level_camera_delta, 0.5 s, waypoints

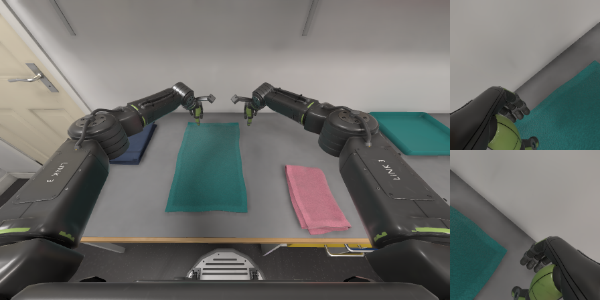R 117 474 615, -1 100 1, -7 -1 100, 38, tips 15 21 124, 21 73 126, 4 74 125, -12 74 121, -28 76 109. L -129 473 615, 1 100 1, -6 1 -100, 38, tips 15 -20 124, 21 -73 125, 4 -73 125, -13 -74 122, -28 -76 109. Base. Head 0 49. Camera 1354, 0 75 66, 100 0 0

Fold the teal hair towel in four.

R500499499500500500500t500500500i500500500m500501500r500500500l500500500 L500499500500500500501t500500500i500500500m500500500r500500500l500501500 B525566500 E500500
